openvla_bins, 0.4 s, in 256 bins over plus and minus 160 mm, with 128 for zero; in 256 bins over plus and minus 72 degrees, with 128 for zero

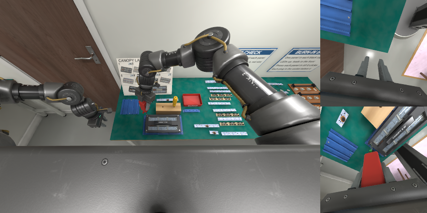R -100 -1 662, -18 68 71, 82 51 -28, 42. L -351 103 674, 0 48 88, 1 88 -48, 27. Base. Camera 781, 0 -48 -88

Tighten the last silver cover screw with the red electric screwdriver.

129 128 129 128 128 128 74 128 128 128 128 128 128 63 128 128 128
